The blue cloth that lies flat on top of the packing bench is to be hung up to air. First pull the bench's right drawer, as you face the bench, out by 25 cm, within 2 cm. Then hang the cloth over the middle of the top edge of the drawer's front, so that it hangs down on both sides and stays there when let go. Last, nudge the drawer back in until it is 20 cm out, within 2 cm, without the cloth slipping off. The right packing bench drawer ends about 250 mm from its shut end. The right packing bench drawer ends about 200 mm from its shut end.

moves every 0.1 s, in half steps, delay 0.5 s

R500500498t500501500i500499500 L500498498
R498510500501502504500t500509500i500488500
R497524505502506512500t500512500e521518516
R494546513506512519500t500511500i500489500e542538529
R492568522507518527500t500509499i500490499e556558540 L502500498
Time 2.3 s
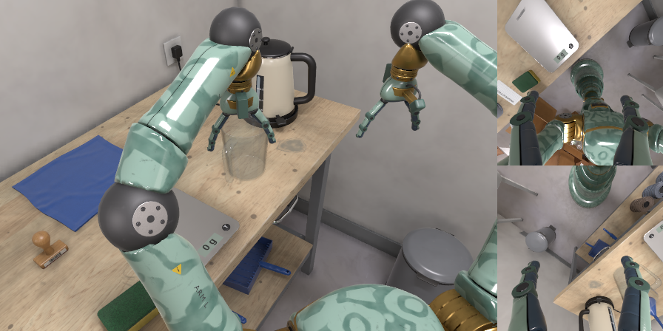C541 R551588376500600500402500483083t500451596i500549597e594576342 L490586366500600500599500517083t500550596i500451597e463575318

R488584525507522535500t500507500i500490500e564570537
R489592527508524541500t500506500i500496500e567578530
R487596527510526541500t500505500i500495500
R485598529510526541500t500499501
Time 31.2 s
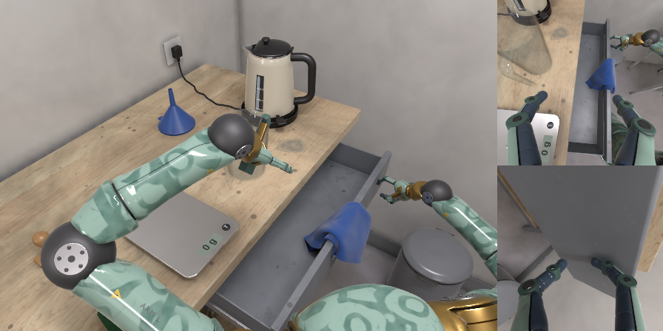C541 R583679431456558569469418549028t500479596i500518597e625660343 L502609380535576555584500446069t500541596i500460597e439594319

R539476460i500488501
R525484473
R514490485i500497500
hold
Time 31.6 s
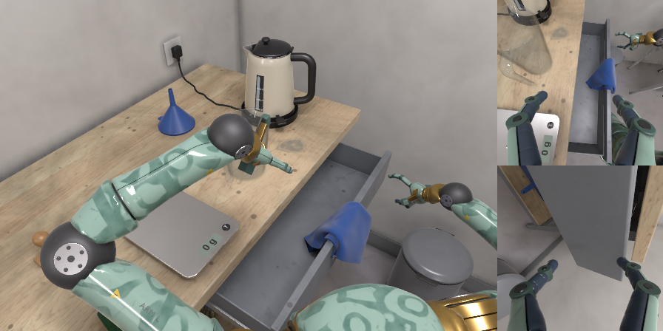C541 R591675424456557569469418548061t500471596i500543595e632653336 L502609379535576555584500446069t500541596i500460597e439594319

hold
hold
hold
hold
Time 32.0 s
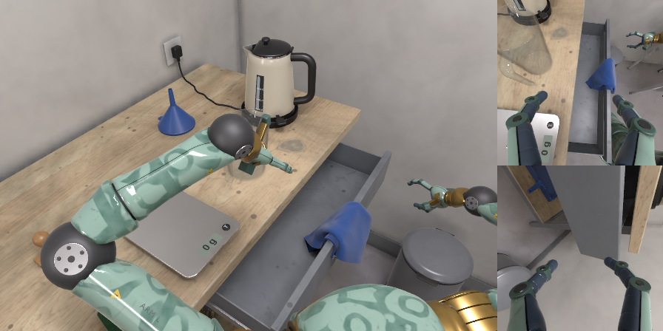C541 R599671417456558569469418548049t500470596i500530596e638634329 L502609379535576555584500446069t500541596i500460597e439594319

hold
R501498494
hold
hold
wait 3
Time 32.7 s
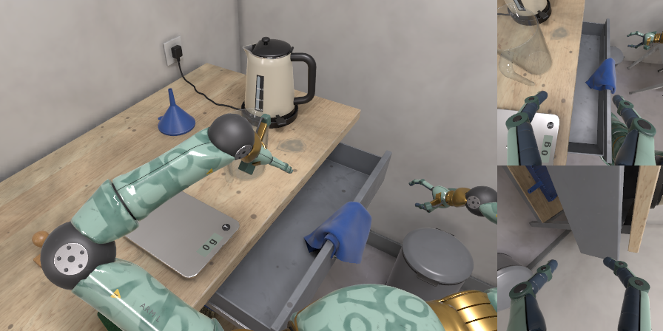C541 R599671417456557569469418548048t500470596i500530597e638631329 L502609379535576555584500446069t500541596i500460597e439594319

hold
hold
hold
hold
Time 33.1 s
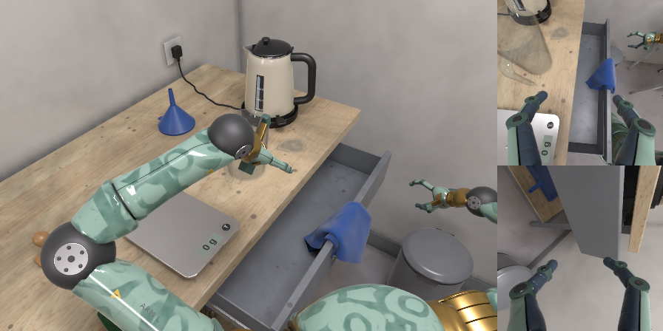C541 R599671417456558569469418548048t500470596i500530597e638630329 L502609379535576555584500446069t500541596i500460597e439594319

hold
hold
hold
hold
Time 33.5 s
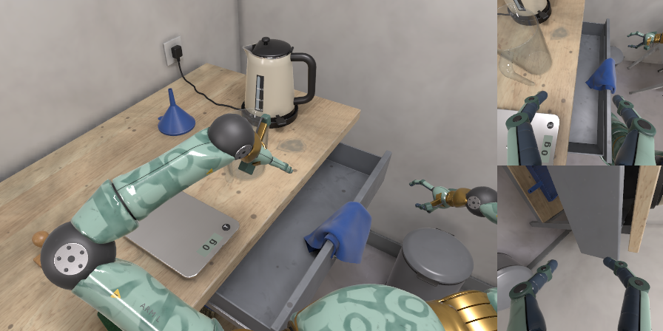C541 R599671417456558569469418548048t500470596i500530597e638630329 L502609379535576555584500446069t500541596i500460597e439594319

done
